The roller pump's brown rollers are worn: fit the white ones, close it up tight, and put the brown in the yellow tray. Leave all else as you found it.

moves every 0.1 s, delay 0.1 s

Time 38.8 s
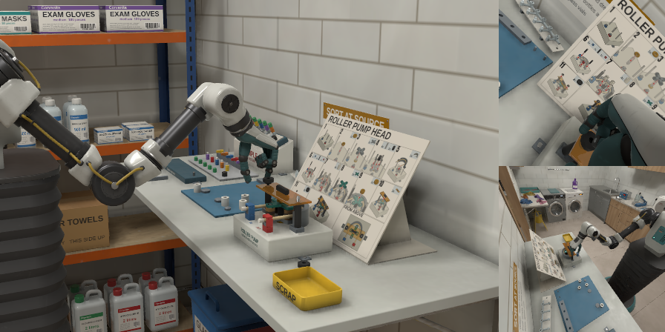C514 R503609637500600500583500556024t515521624i515575626m506544574r490540566l479539560e421605608

R506498466i501495499
R518499474i499500500
R519499501i499502500
R512498523
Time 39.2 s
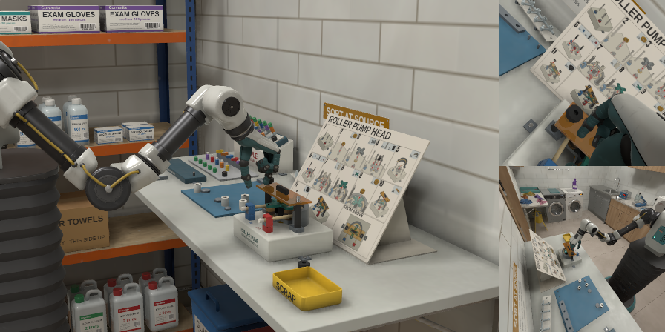C514 R506610626500600500583500556022t515521624i516570625m506544574r490540566l479539560e422605596

R503497529
R497497522
R494498514
hold
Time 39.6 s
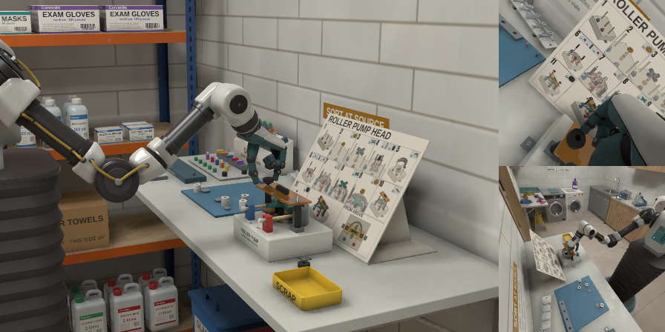C514 R509609635500600500583500556025t515521624i514576625m507544574r490540566l479539560e424602606

Ri502495500
Ri502494500
R497499500i502493500
R490499503i501492499
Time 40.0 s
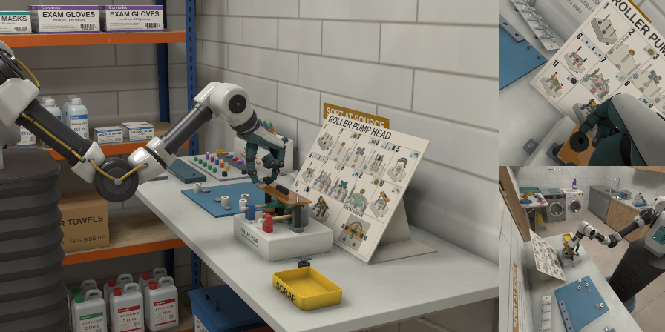C514 R509609636500600500583500556025t515521624i515577626m506544574r490540566l479539560e424602606

R482499506i501491499
R478499499i501490499
R480499486i501489499
R494499472i500492499
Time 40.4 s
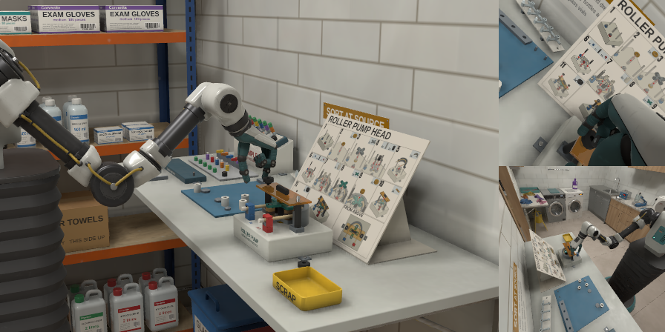C514 R503609636500600500583500556021t515521624i516570625m506544574r490540566l479539560e421605607

R511499466i499500500
R519498484i499505500
R517498512
R508498528i499504500
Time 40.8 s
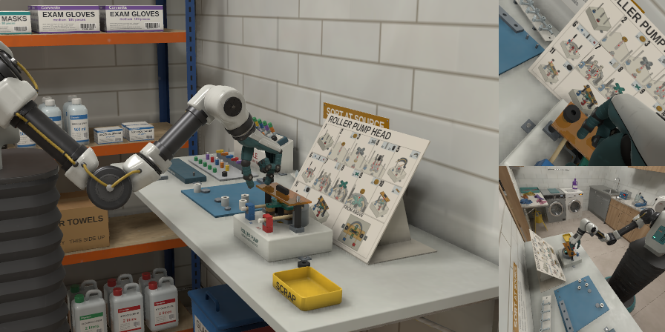C514 R507609627500600501583500556021t515521624i516569625m506544574r490540566l479539560e422604596

R499497528
R488497522
R479498517i502497500
R477499501i502493500
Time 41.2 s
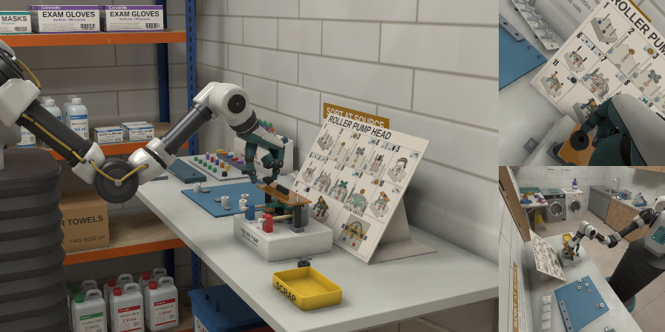C514 R507609636500600500583500556026t515521624i514579625m506544574r490540566l479539560e423603607

R479499486i502492500
R495499472
R512499465
R520499483i499501500
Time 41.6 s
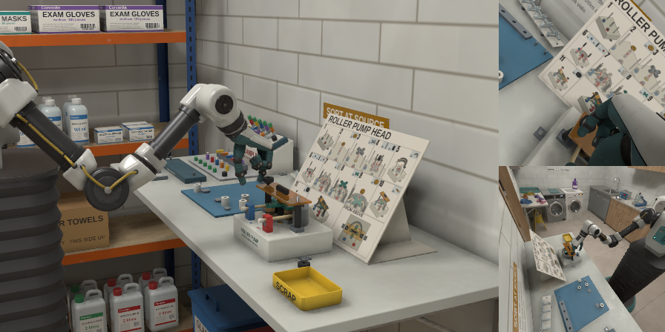C514 R502609630500600500583500556022t515521624i516571626m506544574r490540566l479539560e420607601

R517498511
R508498528
R500497528
R499497522
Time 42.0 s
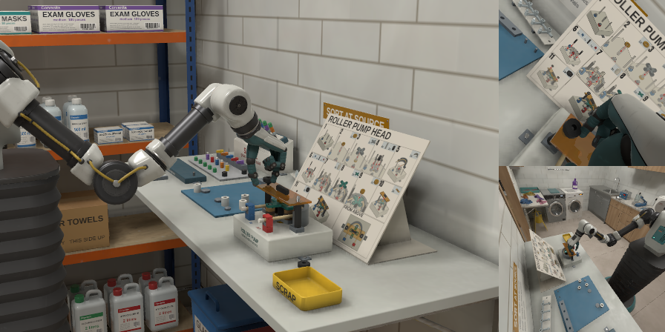C514 R509609632500600500583500556023t515521624i514574626m506544574r490540566l479539560e424602602

R502498514
R504498505i501496499
hold
R500499500i500499500
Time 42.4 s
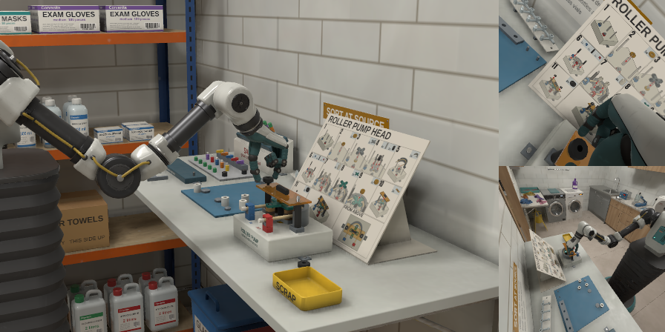C514 R510609638500600500583500556022t515521624i515572625m506544574r490540566l479539560e425601608

Ri500501500
hold
hold
Rt500504500i500496500
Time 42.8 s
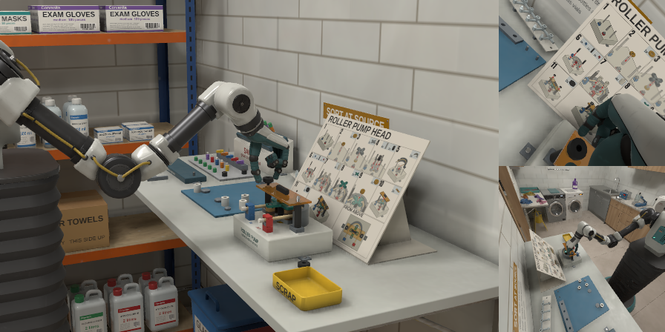C514 R511609637500600500583500556023t515521624i516572625m506544574r490540566l479539560e425601608

Ri500497500
Rt500504500i500496500
Rt500503500i500497500
Rt500503500i500497500
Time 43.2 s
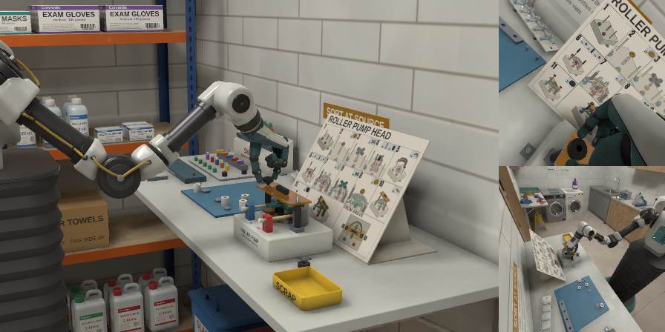C514 R511609637500600500583500556017t515525624i516569625m506544574r490540566l479539560e425601608

Rt500503500i500496500
Rt499503500i499501500
Rt499503500
Rt500504500
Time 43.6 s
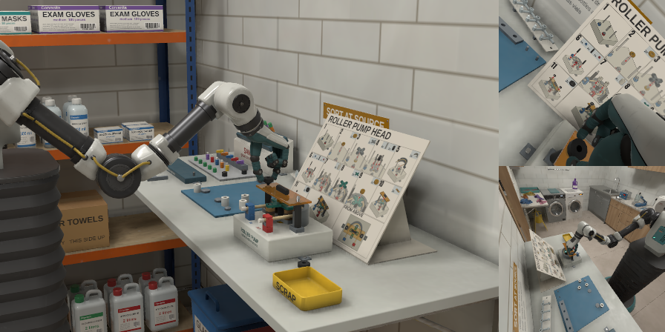C514 R511609637500600500583500556013t515528624i515568625m506544574r490540566l479539560e425601608

Rt500502500i500497500
Rt501507498i501490498m500500498r500500498l500500498
Rt501508497i502489497m500500497r500500497l501500497
R499495500i501491498m500500497r500500497
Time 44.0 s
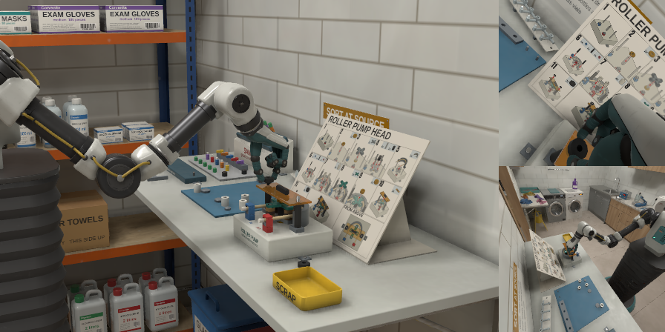C514 R511609637500600500583500556011t515530624i515567625m507544573r490540565l479539558e425601608

R499487500t501509498i501491498m500500497r500500497l501501497
R494482498t501510498i501491498m500500497r500500497
R485486494i501490498m500500497r500500497l500500498
R473496489t501510497m500500497r500500497l500500498
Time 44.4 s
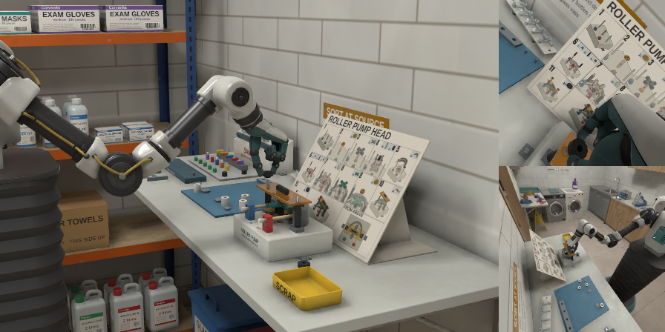C514 R509605637500600500583500556010t515530624i515566625m507544569r490540561l479540555e426600608

R460511482t501511497i501489497m500500497l500500498
R452524478t501513496i502487496m500500497r500501497l500501498
R451535478t501514496i502485496m500500497l500501498
R454542480t502516495i503484495m500500497
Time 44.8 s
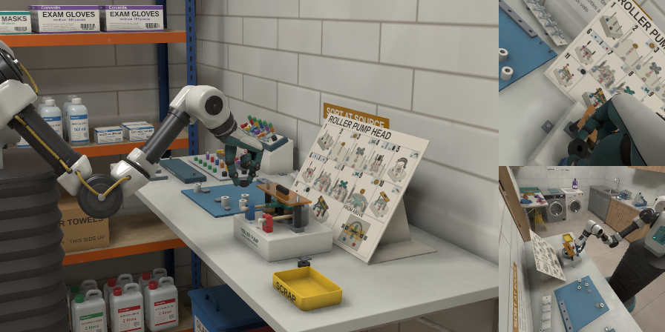C514 R493611629501600500583499556010t515531624i515566625m507544565r491541558l479540552e416610599

R460550483m500501498r499501499l500501499
R469551487
R481544492r499502499
R489537496
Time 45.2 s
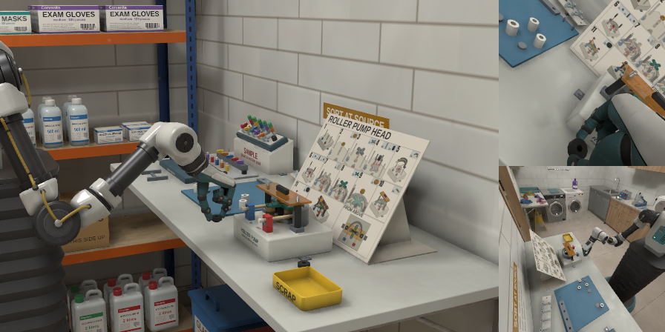C514 R478632623500600500583500556010t515531624i516566625m507545563r490542556l478541551e396620584

R496526500
R499516501
R500506501
hold
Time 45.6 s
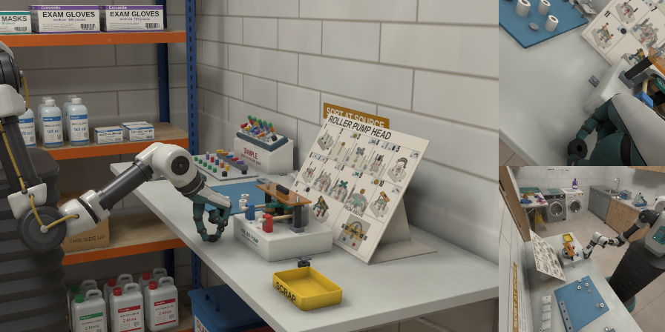C514 R477642622500600500583500556010t515531624i516566625m507545563r490543556l478542551e389623582

hold
hold
hold
hold
R500499501
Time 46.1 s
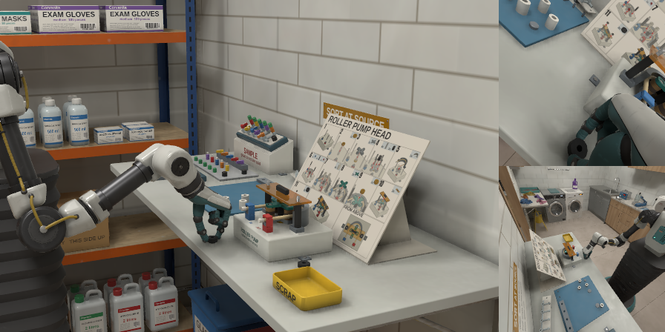C514 R477642622500600500583500556010t515531624i516566625m507545563r490543556l478542551e388623582

hold
hold
Rt502512497i501489497
Rt501505499i500495499
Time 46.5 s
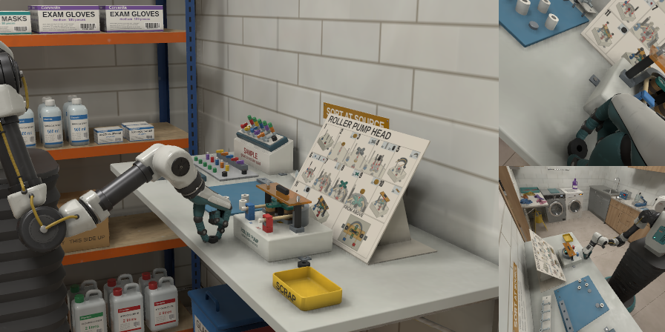C514 R477642622500600500583500556010t515531624i516565625m507545563r490543556l478542551e389623582

R500498501t500499500i500501500
Rt500497500i501503500
Rt500496500i501504500
Rt500484500i500514500m500499504r500499504l500500502
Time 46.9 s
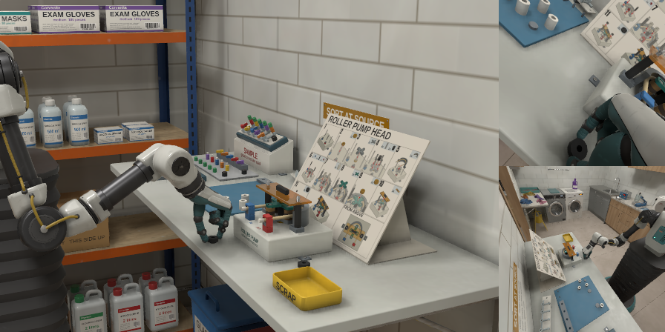C514 R477642622500600500583500556014t515528624i516568625m507545563r490543556l478542551e389623582

Rt500484500i499514500m500499506l500499503
Rm500500506r501497504l501497504
Rm499500506r500499505l501498505
Rm499499505r500499505l500500503
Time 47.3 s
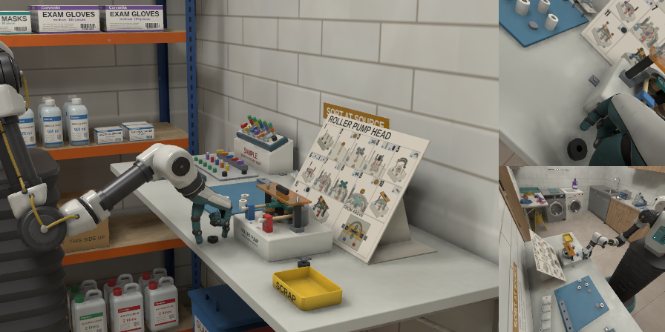C514 R477642622500600500583500556036t515512624i515582625m507544569r490540561l478539555e389623582

Rm500499504r500501503l500500503
Rr500500502
R499498501
R499490501r500500501l501500501
R499480501500502500500r500500501
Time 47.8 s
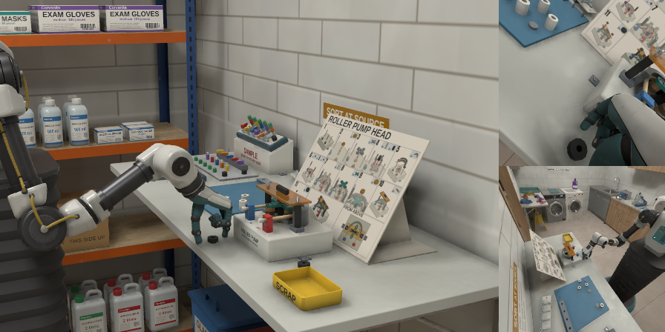C514 R477642622500600500583500556037t515511624i515583625m506543574r490540565l478539559e389623582

R501468501500510500500
R503459501500520500500
R507454501499529500500
R511453501499535500500
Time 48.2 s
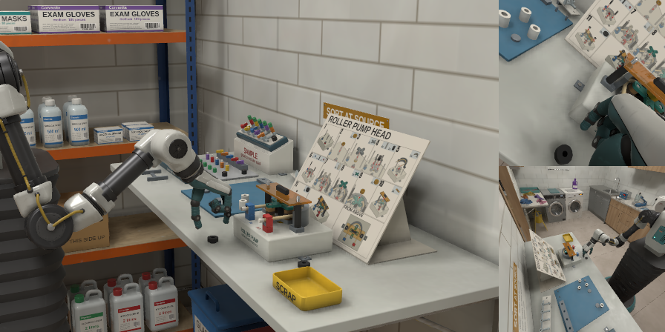C514 R478630622500600501590499544037t515511624i515583625m506543574r490540566l479539559e392622587

R516457501499538500500
R520462500500540501500
R525467500500540501500
R529472500499539500500
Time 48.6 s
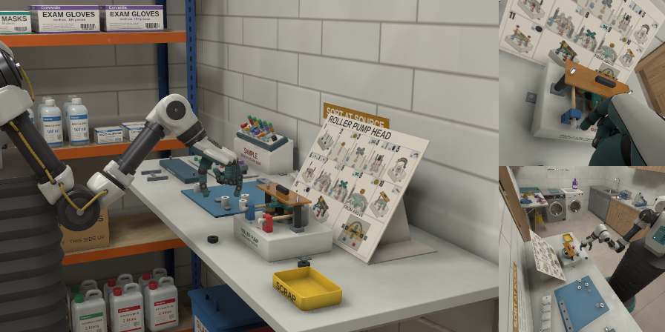C514 R484613622500600501600500492037t515511624i515583625m506543574r490540566l479539559e403617609

R533477500498538500500
R536483499499538500500
R537489499499536500500
R537494499499532500500
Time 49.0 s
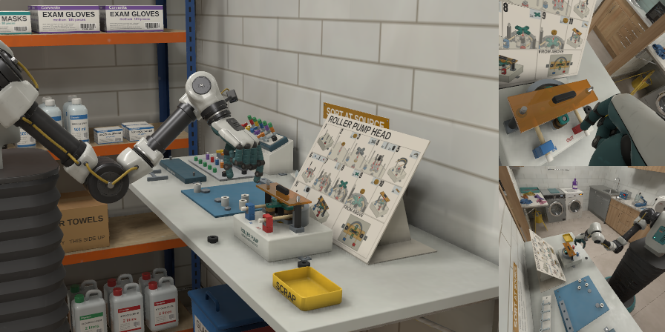C514 R498604621500600501581501441037t515511624i515583625m506543574r490540566l479539559e417604621

R536497499499529499500
R534500499500524499500
R528503499500518499500
R516503500500510499500
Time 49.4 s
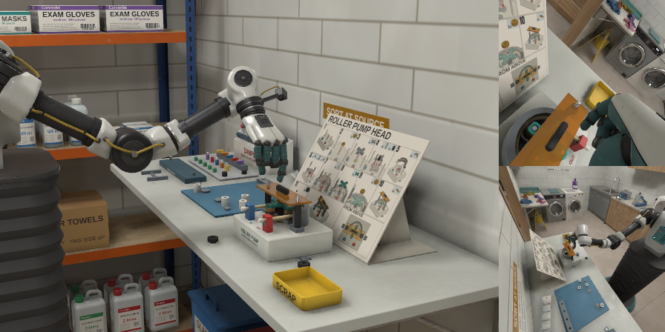C514 R514603620499600500549500413037t515511624i515583625m506543574r490540566l479539559e430587625

R506501500500504499500
hold
hold
R498498501500500500500
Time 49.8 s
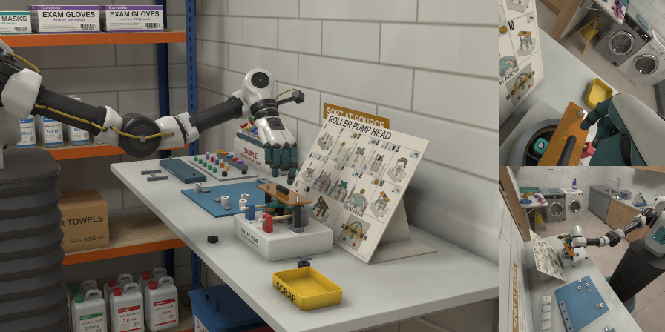C514 R519605620500600500541500409037t515511624i515583625m506543574r490540566l479539559e434581625

hold
hold
hold
hold
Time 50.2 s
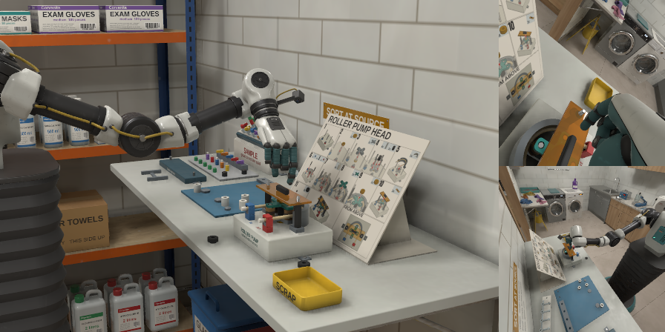C514 R519605620500600500541500409037t515511624i515583625m506543574r490540566l479539559e434581626

R497498500
hold
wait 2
R499504500
R499510500
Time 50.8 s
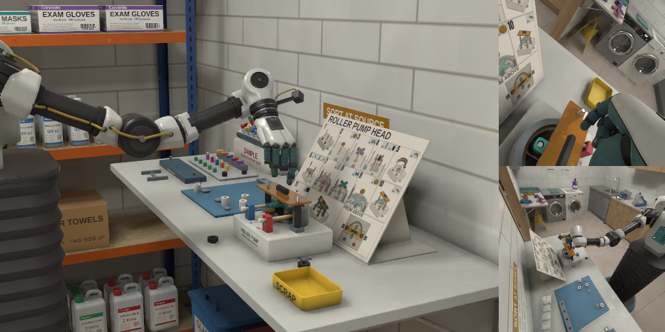C514 R519605620500600500541500409037t515511624i515583625m506543574r490540566l479539559e433581626

R498513500
R499511501
R499506501
hold
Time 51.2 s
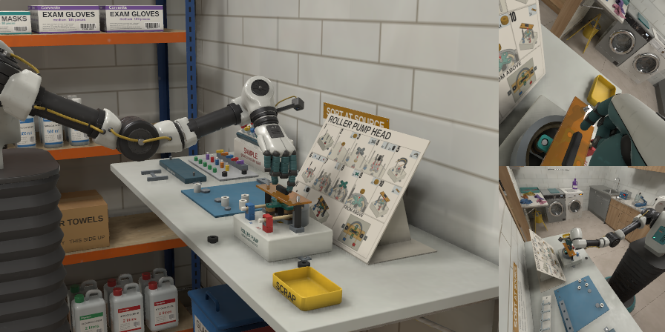C514 R519610620500600500541500409037t515511624i515583625m506543574r490540566l479539559e433583625

hold
R498498500
Rt500505500i500495500
hold
Rt500505500i500495500
Rt500504500i500495500
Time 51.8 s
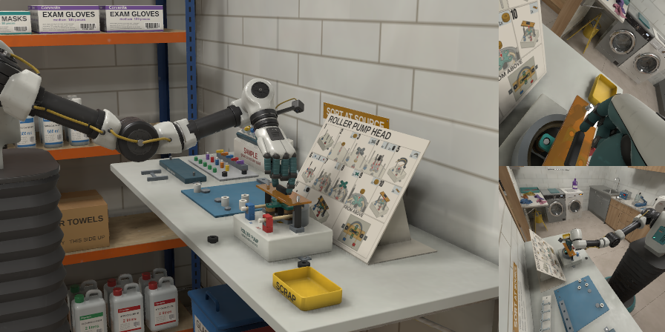C514 R519611620500600500541500409032t515515624i515579625m506543574r490540566l479539559e432583625

Rt500501500i500498500
Rt501508499i501492499m500500498r500500498l500500499
Rt501514498i501485498m500500497r500500497l500500497
Rt501517497i501483497m500500497r500500497
R498497501t501518497i502482497m500500497r500500497l501500497
R498493501m500500497r500500497
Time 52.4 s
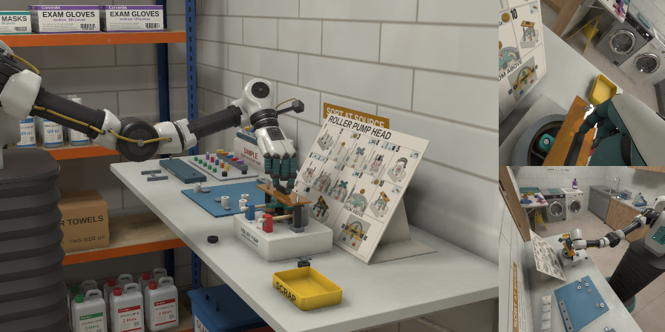C514 R519611620500600500541500409029t515517624i515576625m506543571r490540563l479539557e432583625

R498488501m500500497r500500497l501501498
R498484501m500500497r500500497l500500498
R498484500
R499484500m500500497r500501497l500500498
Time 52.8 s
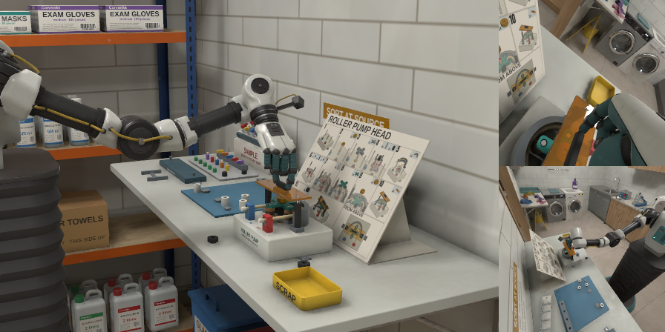C514 R519607620500600500541500409028t515517624i516577625m507543567r490540560l479540554e433582625

R499485500
R498490500
Rm500501498r499501499l500501499
hold
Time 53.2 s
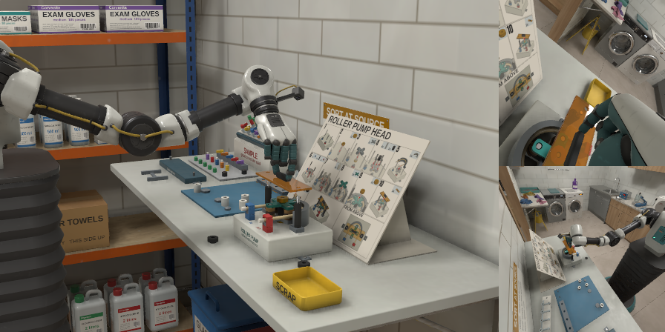C514 R519602620500600500541500409028t515517624i516576625m507543565r490541557l479540552e434580626

hold
R494496492500499500500m500501499r500501499l500501499
R488493482500497500500
R483495468500491500500
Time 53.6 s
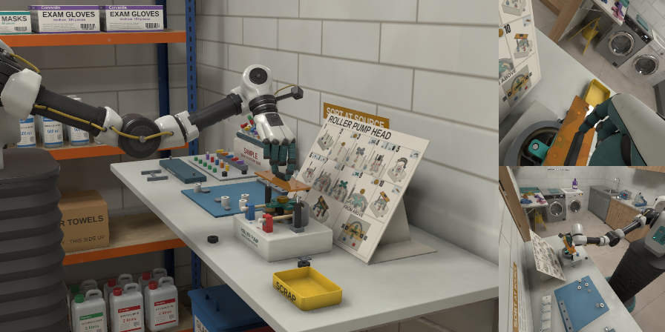C514 R518602618500600500542500409029t515517624i516576625m506545562r490542556l478541551e434581625

R479498458500485500500
R471508455500482500500
R464519461500483500500
R461534473500493500500
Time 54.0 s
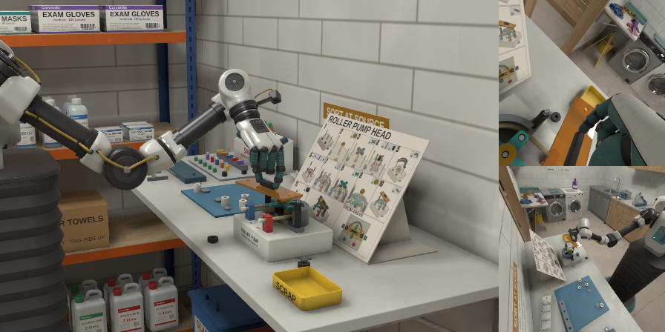C514 R508604601500600500560500420029t515517624i516576625m506545562r490542556l478541551e428596611

R463543484500505500500
R471552492499515500500
R480553496499520500500
R488549498500517500500
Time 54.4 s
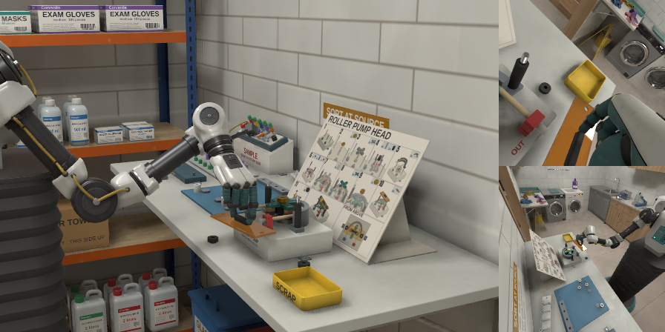C514 R494624594500600500552500415029t515517624i516576625m506545562r490542556l478541551e413612599

R494539499500510500500
R497527499500505500500
R498517500
R498507501
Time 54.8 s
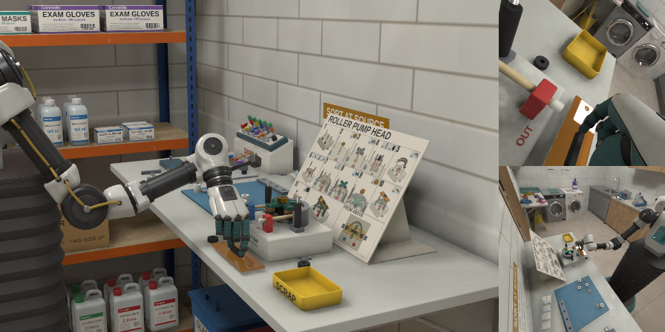C514 R492639594500600500540500408029t515517624i516576625m506545562r490542556l478541551e407616600

R498502501
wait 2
Rt501510499i500490499
R499498500t500501500i500499500
Rt500498500i500502500
Rt500496500i500504500
Ri500503500
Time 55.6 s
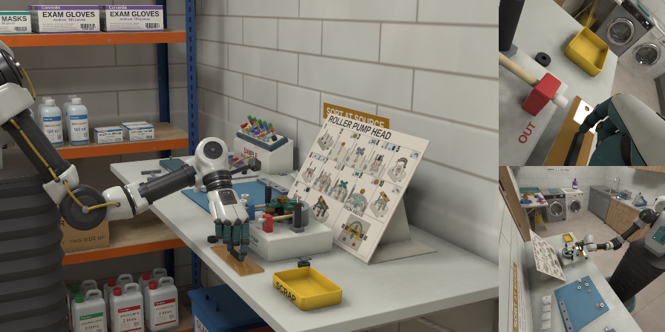C514 R492641594500600500540500408032t515515624i515578626m506545562r490542556l478541551e406616600

hold
R499494501m500499505r500498503l501498502
R499485501m500499506r500498506l501498505
R500474502500497500500m500500506r500498506l500499504
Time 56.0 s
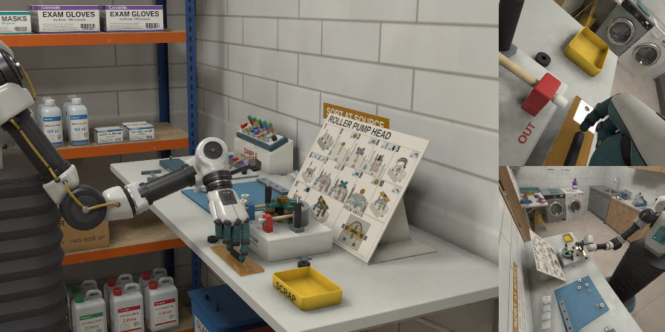C514 R492640594500600500540500408036t515513624i515581626m507545563r490542557l478541551e407616600

R503463506500492500500m500500506r500500503l500501504
R508454513500484500500m500499505r500500502l500500504
R516449523500476500500m500499504r500500502
R523451532500472500500r500500502l501499502
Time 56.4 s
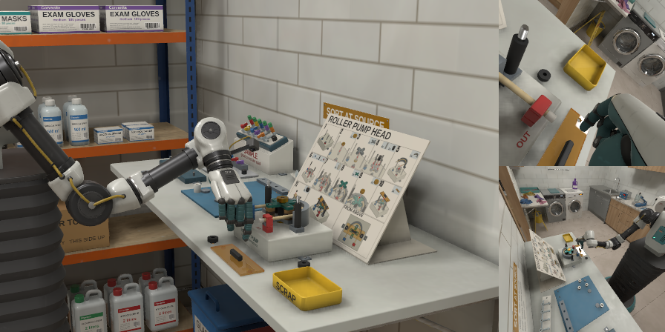C514 R494627596500600500551500414035t515512624i515581626m506544572r490540563l478540557e411614601

R527458539500471500500r500500502
R528470540500475500500r500500502
R524483535500482499500
R517492525500489499500
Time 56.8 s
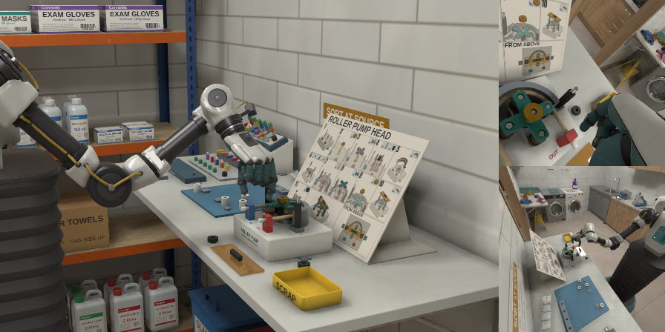C514 R505610611499600500580500440035t515512624i515581626m506543574r490540565l479539559e420605611

R508498513
R502499505501498499500
hold
R498499500500500500500
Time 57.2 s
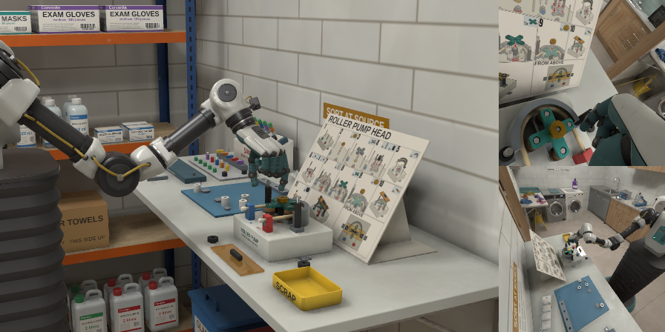C514 R510609618500600500586500449035t515512624i515581626m506543574r490540566l479539559e422602615

hold
R499498501
R499498501
R499501501t501505500i500495500
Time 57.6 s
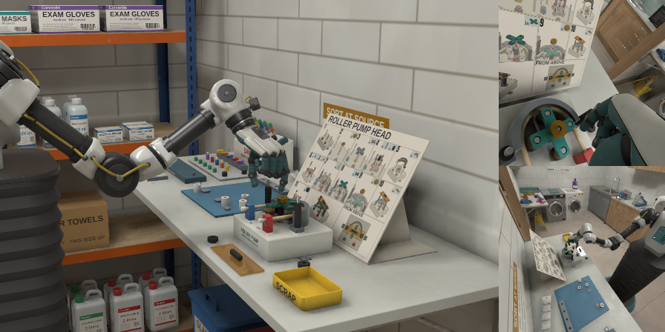C514 R510609617500600500586500449035t515512624i515581626m506543574r490540566l479539559e422601615

R499507500
R499512501t500505500i500495500
R499511501t500504500i500495500
R500508503t500504500
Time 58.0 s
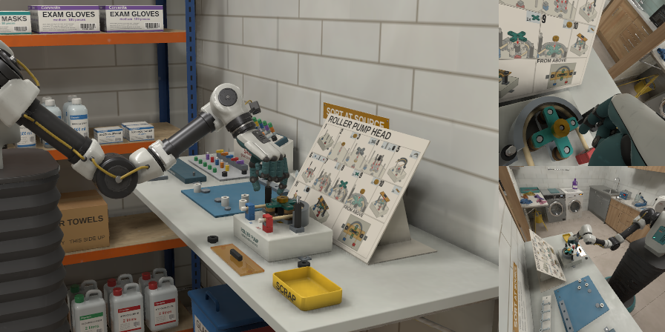C514 R511612618500600500586500449028t515517624i515576626m506543574r490540566l479539559e421603615

R503508504t500501500
R507506507t500506499i500492499m500500499r500500499
R512502510t500501500i499500500m500500501r500501500
R512499516
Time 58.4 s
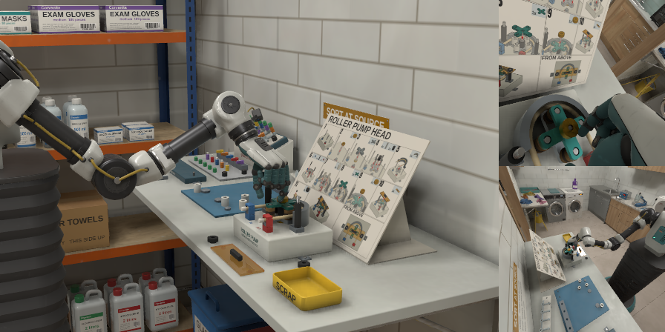C514 R512616619500600500586500448022t515521624i515571625m507543574r490540566l479539559e421603615

R507500524i501501500r500500501
R497500525
R483500519i503492499
R472498502i502488499
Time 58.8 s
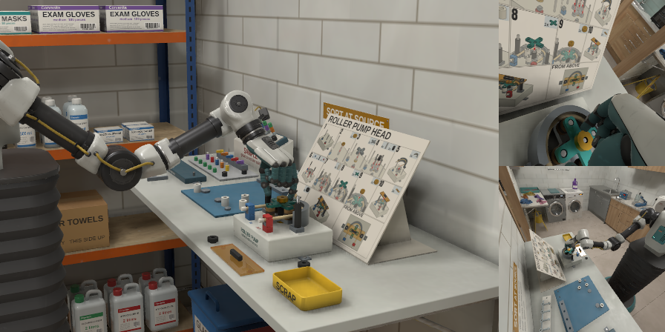C514 R516616625500600500586500449026t515521624i514581626m507543575r490540566l479539559e423599621

R468498480i501488499
R481497469i499494499
R507498479i499501500
R525499495i499503500
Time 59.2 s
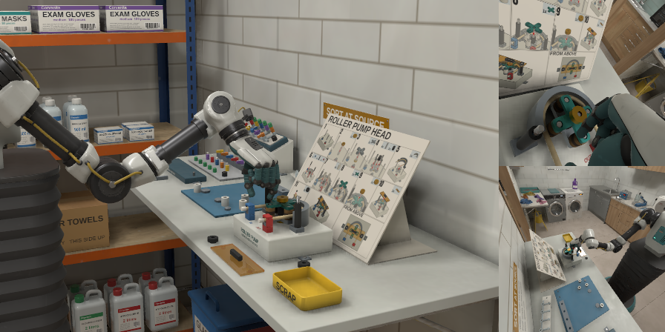C514 R506616621500600500586500449020t515521624i516568625m507543575r490540566l479539559e417606617

R526499508i499504501
R516498516
R507498524
R495498523
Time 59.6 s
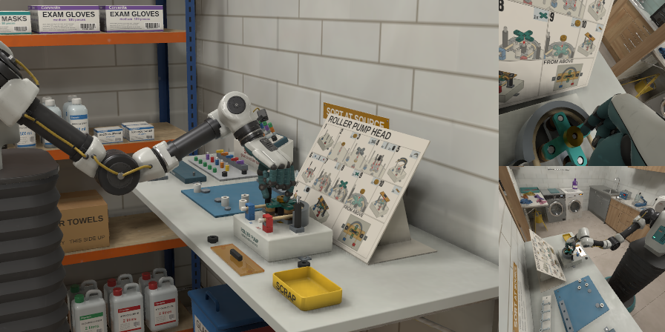C514 R515616620500600500585500448023t515521624i514574626m507543575r490540566l479539559e423600617

R481498517i502492499
R472498501i501490499
R469499480i500489499
R481498469i499495499
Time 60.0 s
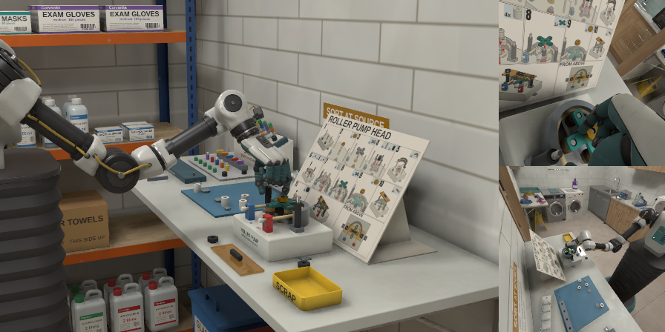C514 R512616628500600500586500449023t515521624i517573626m507543575r490540566l479539559e420602622

R506498480i500501500
R523499496i499503500
R525499508
R516498516i500503501
